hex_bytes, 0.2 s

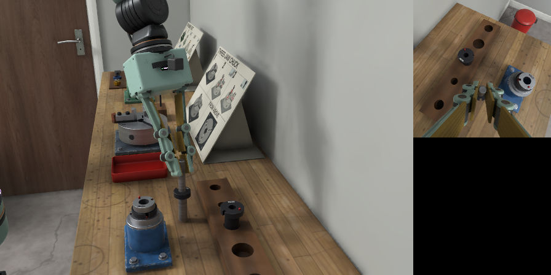R -59 388 754, 23 90 -37, -84 0 -54, 15. Camera 530, 0 40 92, 100 1 0

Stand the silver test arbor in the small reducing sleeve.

8A083A6E281381D80BFFF
